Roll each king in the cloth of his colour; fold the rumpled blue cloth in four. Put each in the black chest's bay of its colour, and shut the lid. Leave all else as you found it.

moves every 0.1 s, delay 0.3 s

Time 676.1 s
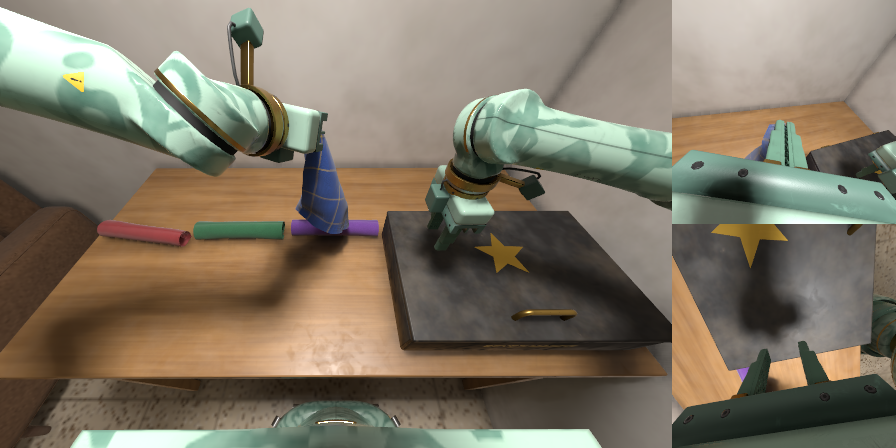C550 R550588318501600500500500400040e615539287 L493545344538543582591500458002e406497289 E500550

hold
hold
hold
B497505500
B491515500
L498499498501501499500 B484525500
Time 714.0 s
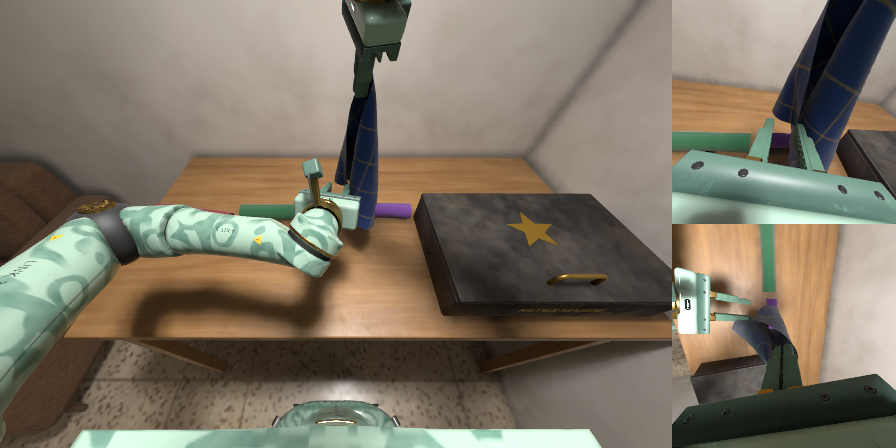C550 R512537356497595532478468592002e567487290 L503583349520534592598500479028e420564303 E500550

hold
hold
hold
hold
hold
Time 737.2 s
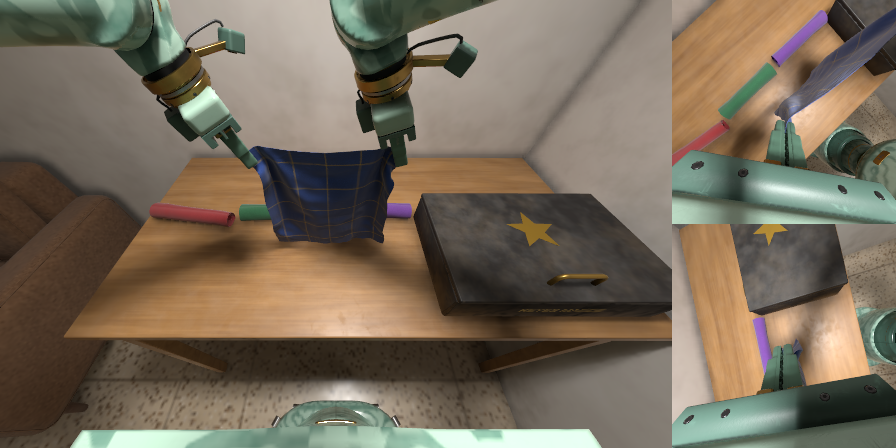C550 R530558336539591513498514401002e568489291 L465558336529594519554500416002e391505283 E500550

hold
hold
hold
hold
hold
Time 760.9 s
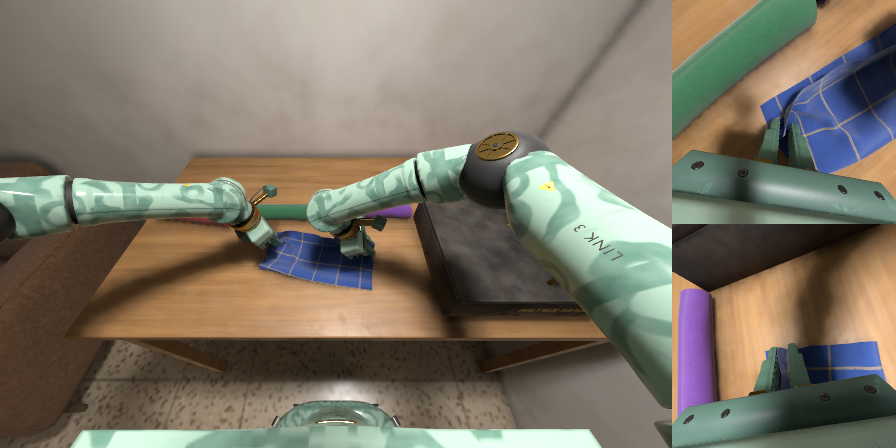C550 R526629338553584511499514401014e552542308 L460629345527594521561500421014e394546294 E500550

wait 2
R501500502500500500512 L499499502500500500512
R503500505 L499499505
R503499507 L499499508
R503498507 L499498509
R503497507 L499497509
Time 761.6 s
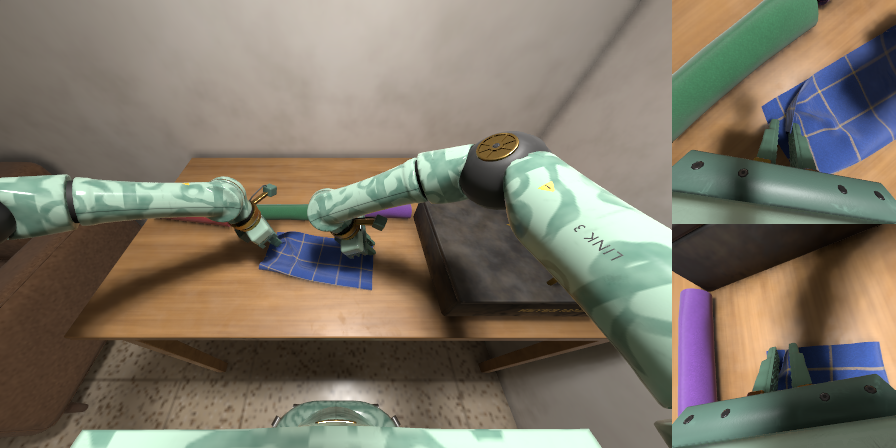C550 R527629339553584511499514401026e553542308 L460629346527594521561500420026e394546295 E500550

R503497507 L499496509
R504496506 L499496508
R504495505 L499495508
R505492504 L498492506
R505490502 L497489506
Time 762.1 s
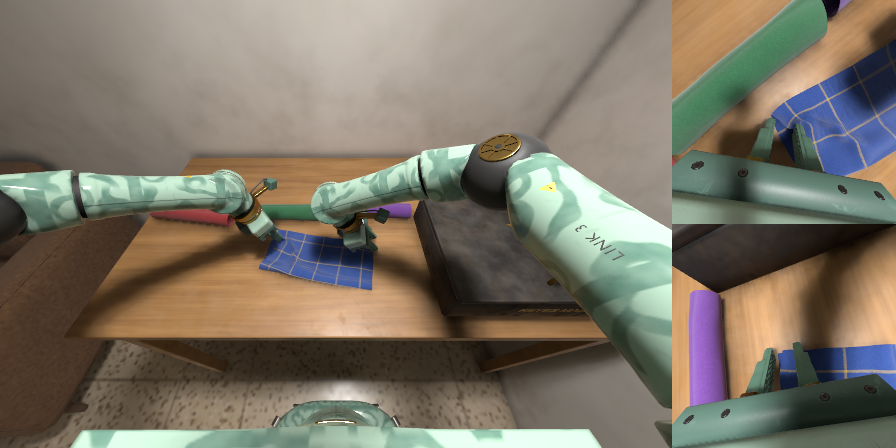C550 R528628342553584511499514401026e553543308 L459628351527594521561500421026e396546296 E500550

R506486502 L496486505
R506483502 L495484504
R506480502 L495481503
R506481501 L494480502
R504487501 L496487501
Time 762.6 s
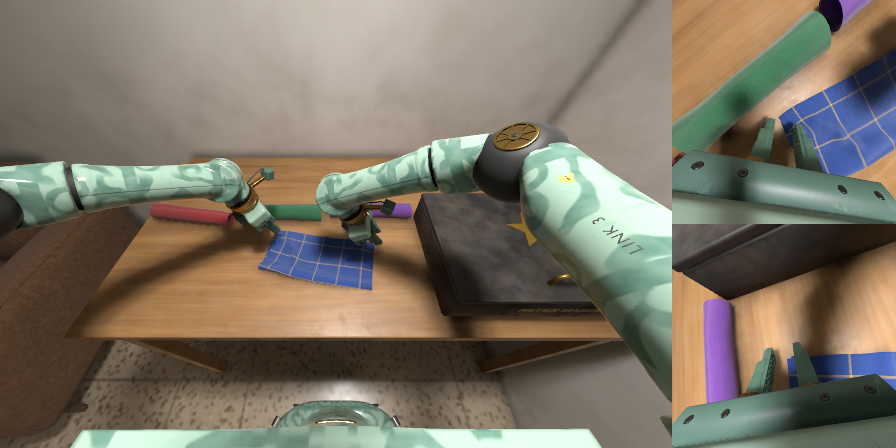C550 R531621344553584511499514401026e557538309 L457622354527594521561500421026e395543296 E500550

R501495500 L499495500
hold
hold
R503485499500500504514 L502495495498496501520
R507471498500499508500 L504490491497491502500
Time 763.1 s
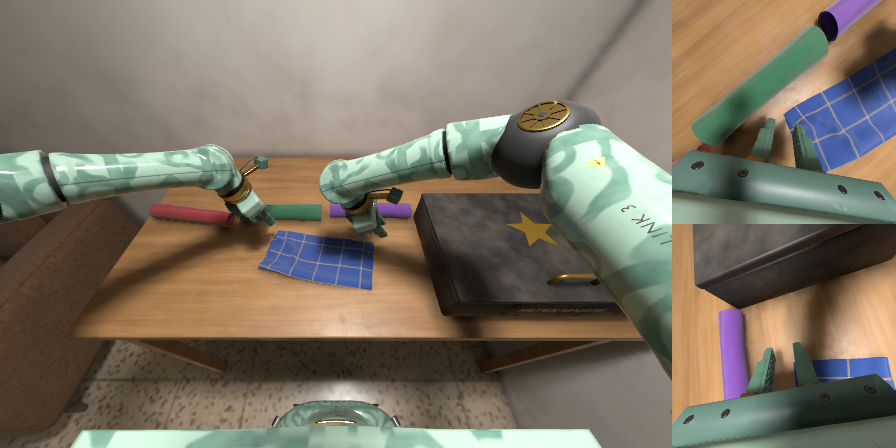C550 R533616345553584511499514401026e559534309 L456617355527594521561500421026e394541295 E500550

R511466496500499509500 L506488489496490503500e504484503
R513467494500499509500 L506489488496490503500e506484504
R514471493500499509500 L506491489496490502500
R515474492500498510500 L507491488496489502500
R517478491499499510500 L508493487496489503500
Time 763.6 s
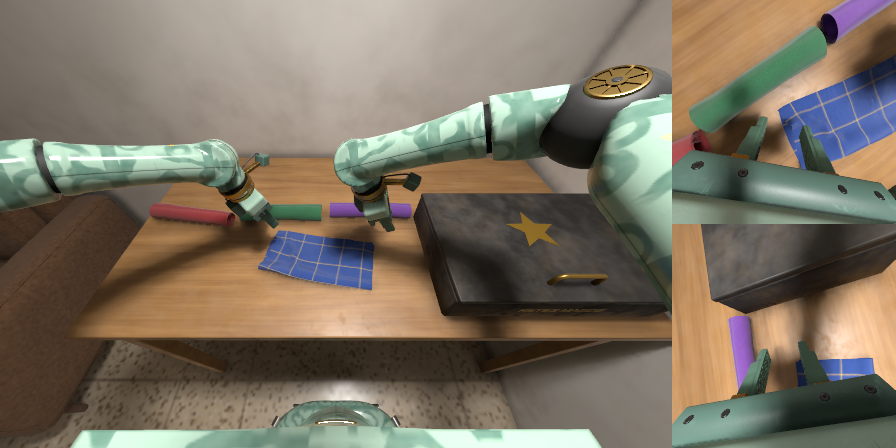C550 R537603344542590512499514401040e572524307 L458613351521596519571498429046e395535296 E500550

R519483490499499509500 L508494487496490503500
R523487488500499508500 L508495487496490502500
R526489485500499506500 L509496485496490502500
R530491481499500506500 L510497485496490503500
R535492477499499506500 L512497484496490503500
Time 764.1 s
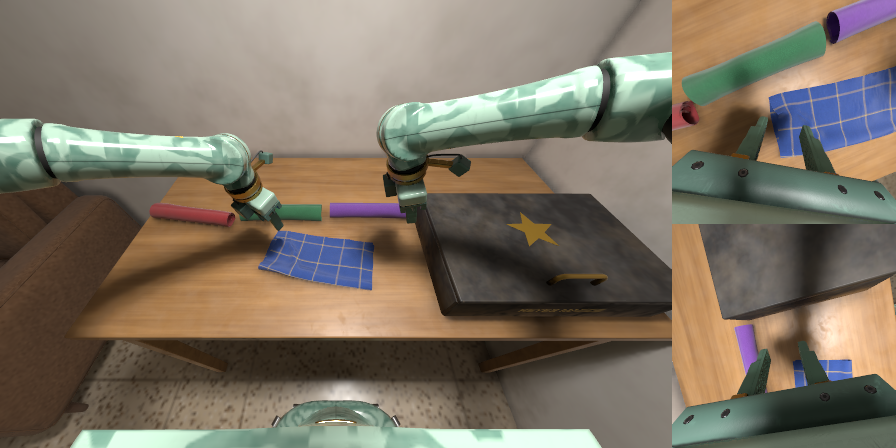C550 R546593339526596514499514401040e593518299 L462610344514598515583497444046e399530298 E500550

R539492474500499506500 L513497483496490503500
R542492471500499506500 L513497482496490502500
R543493469499500506500 L512497483496490502500e514488505
R543495469499500505500 L512497483496490502500
R544496469499499505500 L513498483495490503500
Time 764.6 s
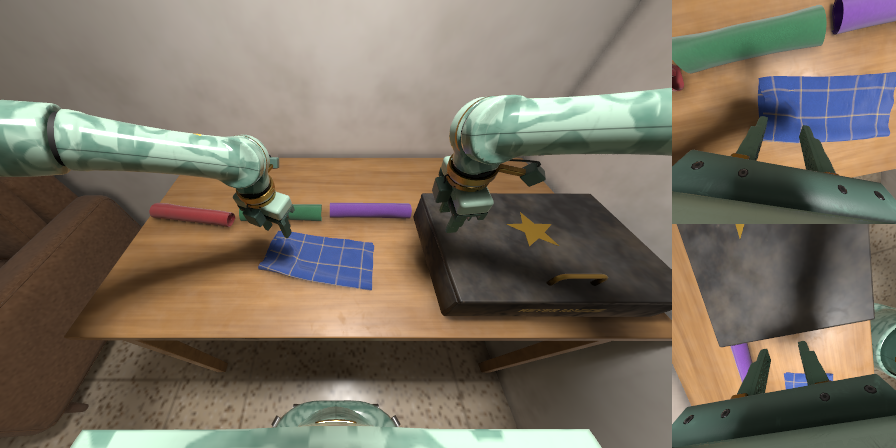C550 R563589328516598514499515401040e612519287 L467608337507599510591497459046e404526300 E500550

R543496470499499506500 L513499484496490503500
R540497471499499506500 L512499485496490502500
R536499474499500505500 L512499486496491502500
R534500476499500503500 L511499487497494501500
R533500478 L511500488
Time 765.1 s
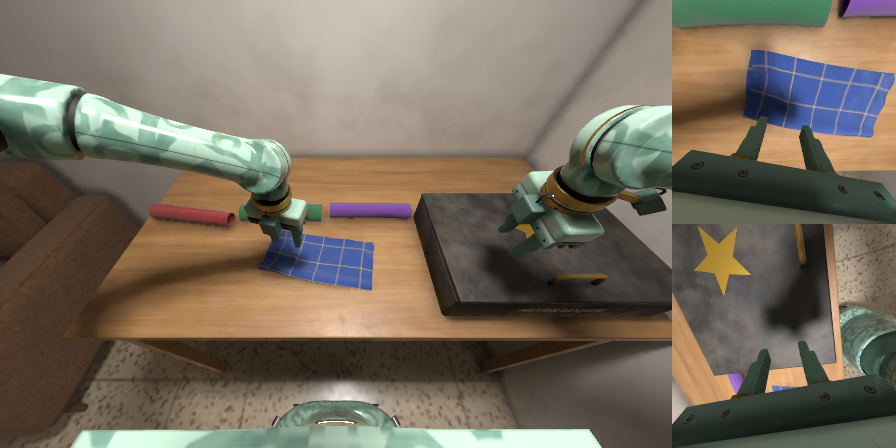C550 R587586310503599514499514401040e636530251 L474607327501600503598499479046e413520303 E500550

R531501479 L511500489
R529502480 L510499490
R529503480 L510499490
R527503481e497518469 L510500490
R526504481e495519472 L510500491
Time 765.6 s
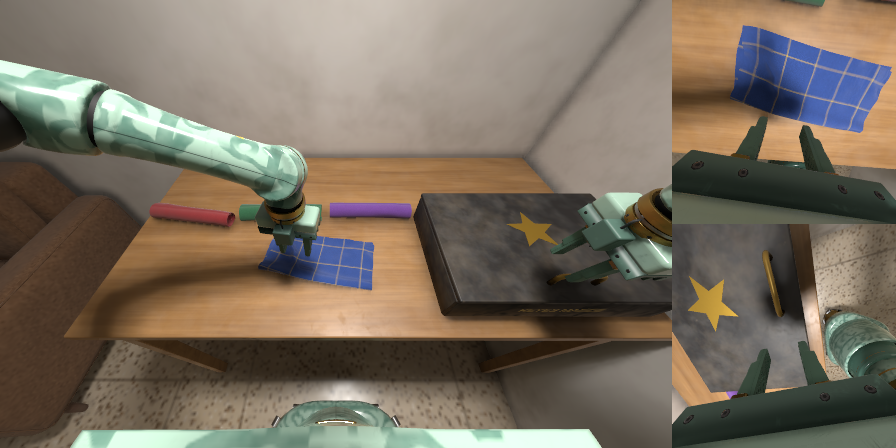C550 R602586300499599514499514401040e639540232 L480607322500600500599500485046e418519304 E500550

R523504483 L509500492
R514503489 L505499495
R505501496
hold
hold
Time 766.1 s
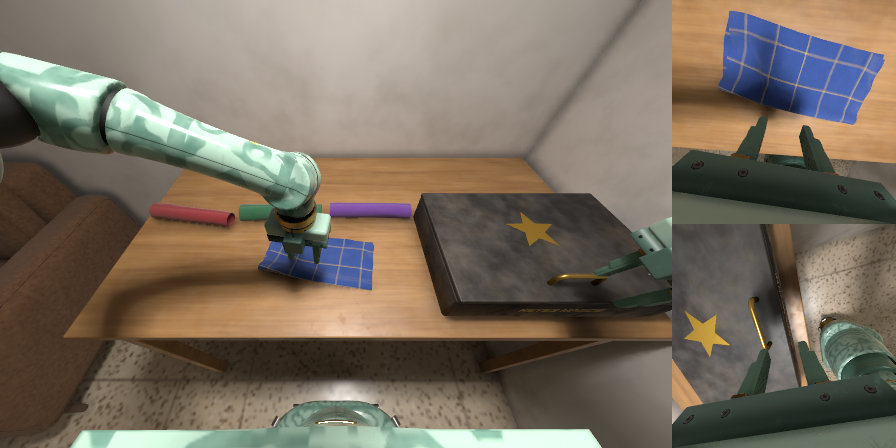C550 R615588290500599514499514401040e637550215 L485607317500600500599500484046e423518306 E500550

hold
L500500499 B504498500
B510496500
B516493499
B521491499
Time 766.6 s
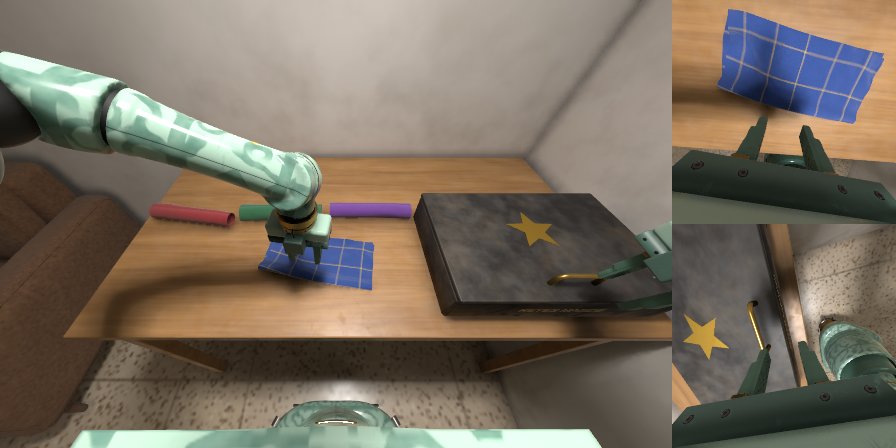C550 R616588290500599514499514401040e637549215 L485607317500600500599500484046e423518305 E500550

B523490499
B522491500
B517493500
L499499499501500500500 B512495500
hold
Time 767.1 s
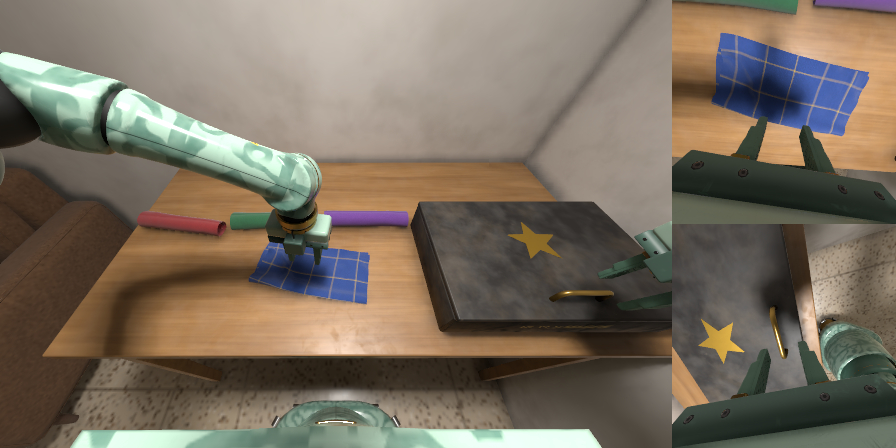C550 R616589290500599514499514401040e636549214 L485607317500600500599500484046e422518304 E500550

hold
hold
hold
hold
R498504498499500495500
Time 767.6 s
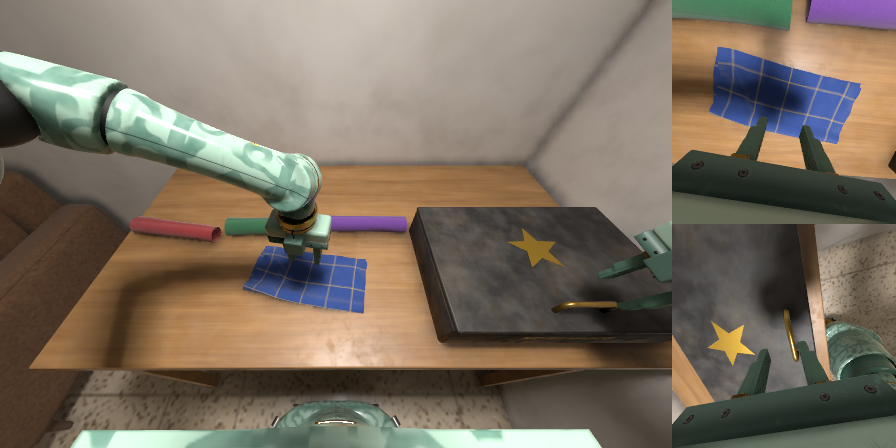C550 R616588290500599514499514401040e637549215 L485607317500600500599500484046e423518306 E500550

R496507496498501490500
R496509496498501488500
R498510497498501488500
R499510497498501488500
R500510498498501489500
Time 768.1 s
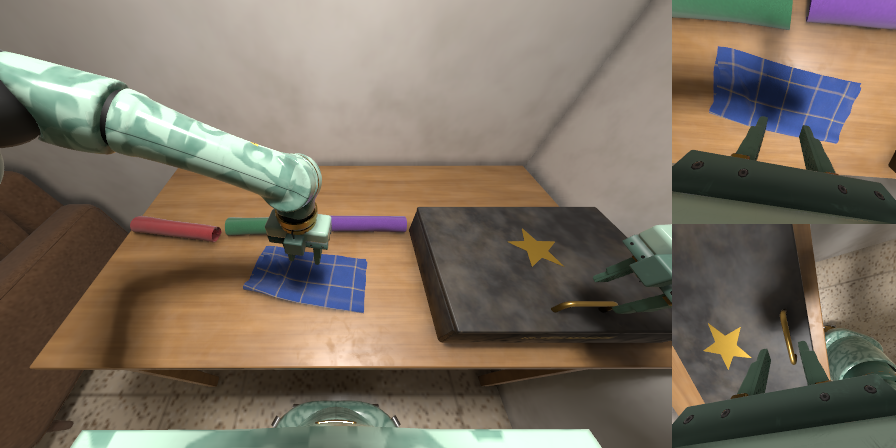C550 R615591289509599512499512401040e637548216 L485607317500600500599500484046e423518305 E500550

R501510498
R501511499500500498500
R502512499
R503512499
R504512499
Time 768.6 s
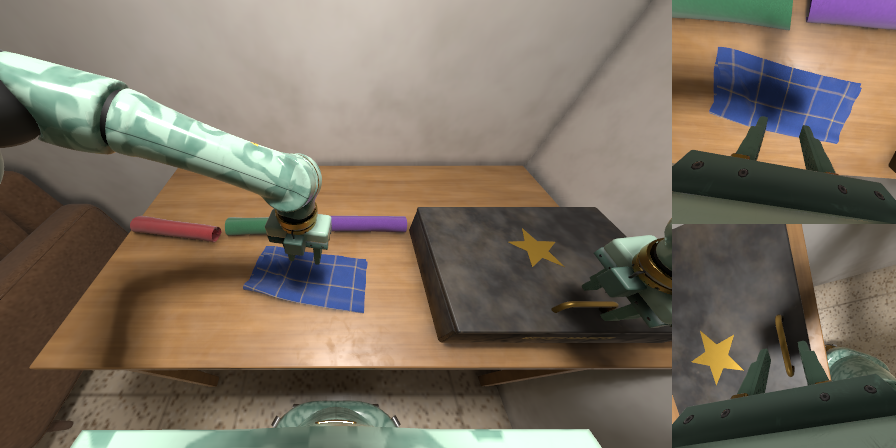C550 R615597288526596508499509400040e639544222 L485607317500600500599500484046e423518305 E500550

R504511500500500500500
R503507500
Re499504500
hold
hold
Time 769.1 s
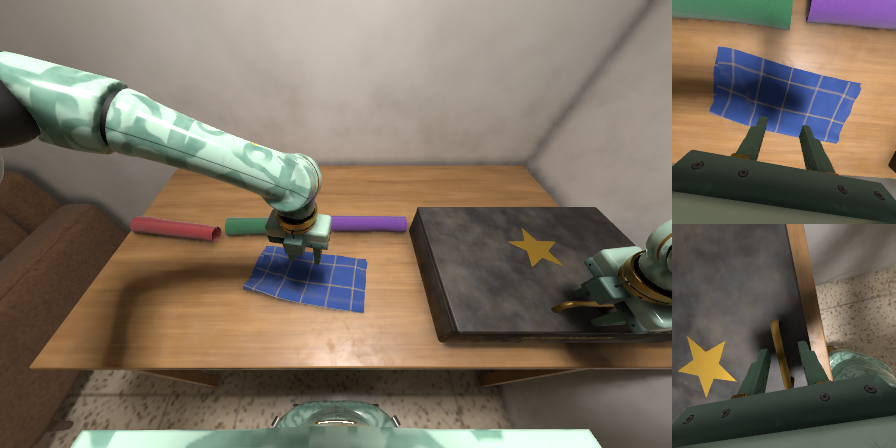C550 R616603288526596508499509400040e638545221 L485607317500600500599500484046e423518305 E500550

R500499499500500500493
hold
R500500500500500500493
hold
R500500500500500500493
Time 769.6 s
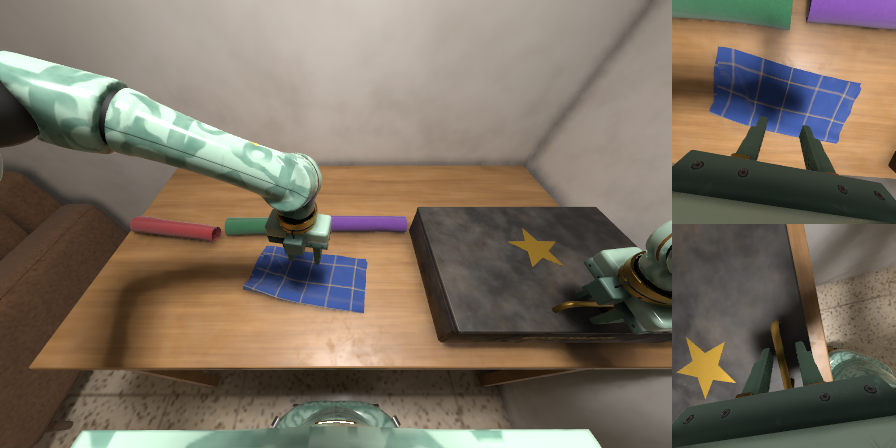C550 R617603288526596508499509400033e638546221 L485607317500600500599500484046e423518305 E500550

hold
R500499499500500500493
hold
R499499499500500500496
hold
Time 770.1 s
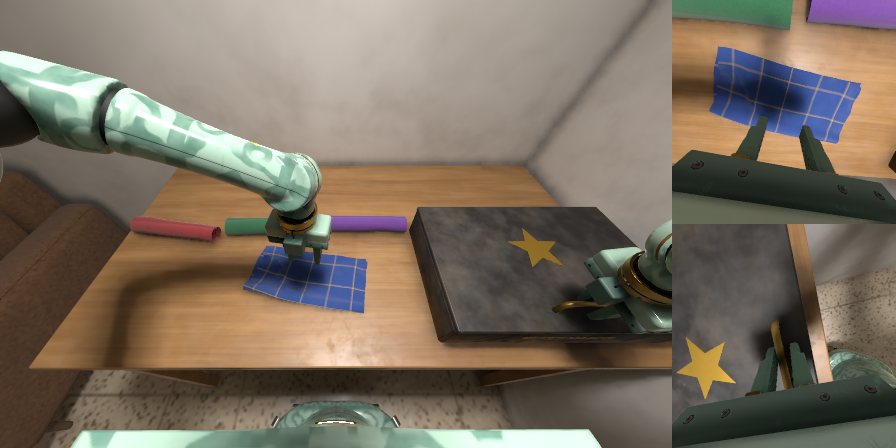C550 R617603288526596509499509400012e638546221 L485607317500600500599500484046e423518305 E500550

R499500498500500500497
hold
R499500498500500500497
R499500498500500500497
R499500498500500500497
R499500498499500500497
R499500498499500500497
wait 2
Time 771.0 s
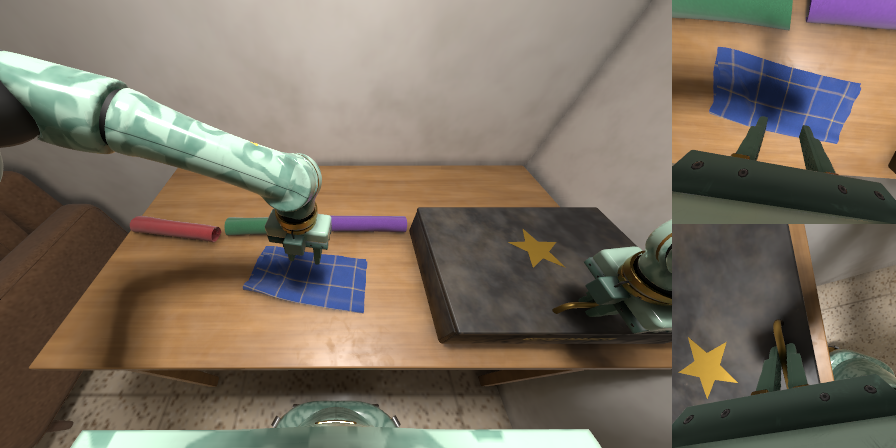C550 R617603288526596509499509400010e638546221 L485607317500600500599500484046e423518305 E500550

hold
R499498499500500500500
R499496499501500500500
R499493500
R499491500502500500500
R499489501
R499487502502500500500
R499484503503500500500
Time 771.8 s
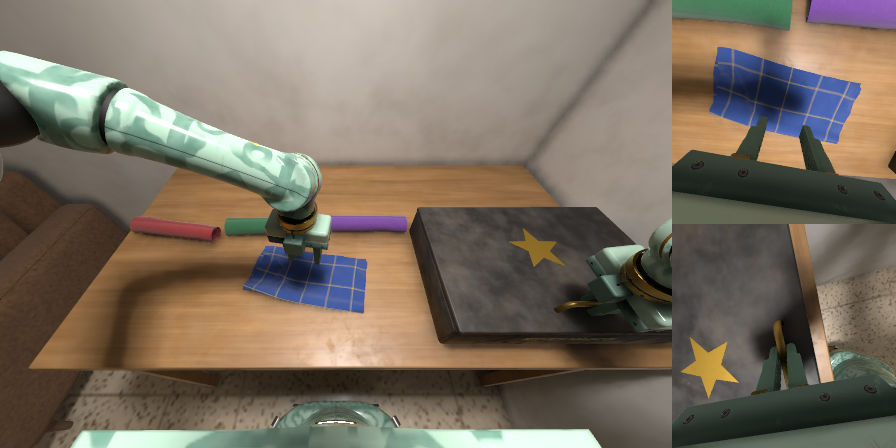C550 R617601288526596509499509400010e638545221 L485607317500600500599500484046e422518305 E500550

R499483504504500500500
R499480506505500500500
R499477507505499500500
R499476509505499500500
R499477510505499500500
